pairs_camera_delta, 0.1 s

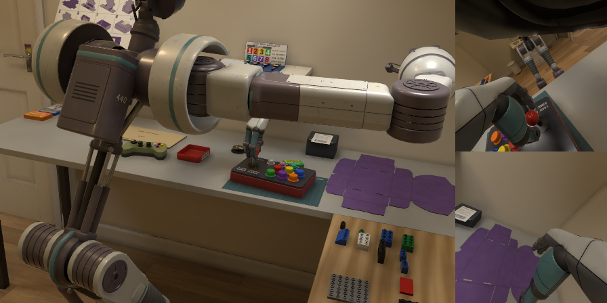R 608 -90 1545, -5 93 36, 61 -26 75, 119, tips 21 -14 152, 30 130 154, 6 130 155. L 100 -4 1733, -4 93 37, 41 -32 85, 41, tips 21 -27 153, 33 -89 154, 9 -89 154. Base. Camera 729, 5 -93 -36

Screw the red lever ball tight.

R: position x=-1 y=+0 z=+0 thumb thumb_x=+0 thumb_y=+0 thumb_z=+0 | L: position x=-2 y=-1 z=+0 rotation rx=+4.6 ry=-24.6 rz=-10.7 grip=-1 thumb thumb_x=+0 thumb_y=+0 thumb_z=+0 index index_x=+0 index_y=+0 index_z=+0 middle middle_x=+0 middle_y=+0 middle_z=+0 | base forward=+0 left=+0 turn_left=+0.0
